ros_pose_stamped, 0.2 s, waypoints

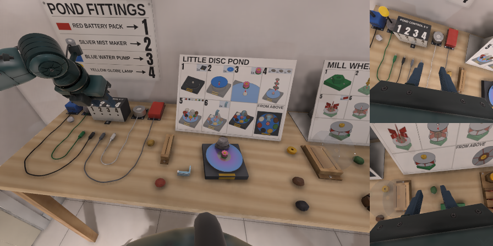R 501 -550 120, 49 7 -87, 15 -99 1, 45. L 493 308 189, 53 2 -85, 4 -100 0, 40. Base. Camera 113 10 466, 75 9 -66, 12 -99 0
right_pose: {position: {x: 0.5007, y: -0.5495, z: 0.1199}, orientation: {x: -0.965, y: -0.072, z: -0.253, w: 0.016}}
right_gripper: {position: 0.0448}
left_pose: {position: {x: 0.4929, y: 0.3081, z: 0.1887}, orientation: {x: -0.961, y: -0.019, z: -0.276, w: 0.006}}
left_gripper: {position: 0.0403}
base: {forward: 0.0000, left: 0.0000, turn_left: 0.000}

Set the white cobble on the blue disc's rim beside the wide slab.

right_pose: {position: {x: 0.5010, y: -0.5493, z: 0.1199}, orientation: {x: -0.965, y: -0.072, z: -0.253, w: 0.016}}
left_pose: {position: {x: 0.5322, y: 0.3361, z: 0.2032}, orientation: {x: -0.948, y: -0.053, z: -0.312, w: 0.015}}
